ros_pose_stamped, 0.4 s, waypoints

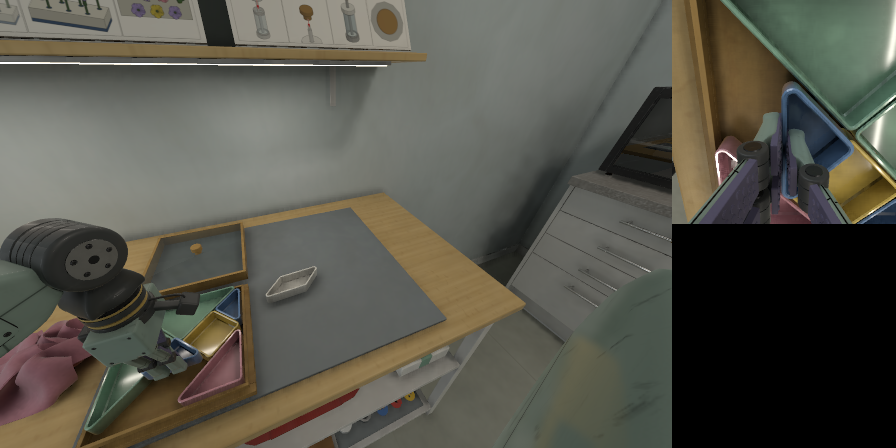R 534 79 67, 0 -1 -100, 97 -23 0, 3. Base. Camera 229 -50 472, 68 -47 -56, -57 -82 0
pose: {position: {x: 0.5343, y: 0.0789, z: 0.0668}, orientation: {x: 0.786, y: 0.618, z: -0.003, w: 0.001}}
gripper: {position: 0.0026}
base: {forward: 0.0000, left: 0.0000, turn_left: 0.000}

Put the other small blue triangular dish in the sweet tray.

pose: {position: {x: 0.5346, y: 0.0790, z: 0.0557}, orientation: {x: 0.786, y: 0.619, z: -0.002, w: 0.002}}
gripper: {position: 0.0000}
base: {forward: -0.0001, left: 0.0002, turn_left: 0.000}
